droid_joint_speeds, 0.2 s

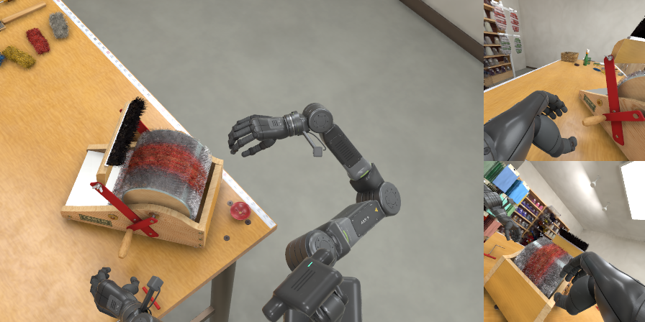R joints 126 138 -78 117 135 -64 -38, 233 -498 191, 66 24 -71, 68 22 70, 30, tips 15 24 124, 21 69 126, 4 69 125, -12 70 122, -28 72 109. L joints 112 20 -99 107 49 -42 118, 493 -143 127, 2 -70 -71, -98 13 -16, 50, tips 15 -15 124, 21 -80 125, 4 -80 125, -12 -80 122, -27 -82 109. Torso joints 228. Camera 245 399 1541, -1 -54 -84, -100 -7 6

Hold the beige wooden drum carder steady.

[0.38, 0.18, -0.51, -0.10, 0.10, 0.00, -0.54, 0.69, 0.000, 0.000, 0.000, 0.000, 0.000, 0.000, 0.000, 0.000, 0.000, 0.000, 0.000, 0.000, 0.000, 0.000, 0.000, -0.60, -0.06, 0.11, -0.21, -0.72, 0.26, 0.22, 0.48, 0.000, 0.000, 0.000, 0.000, 0.000, 0.000, 0.000, 0.000, 0.000, 0.000, 0.000, 0.000, 0.000, 0.000, 0.000, 0.000]
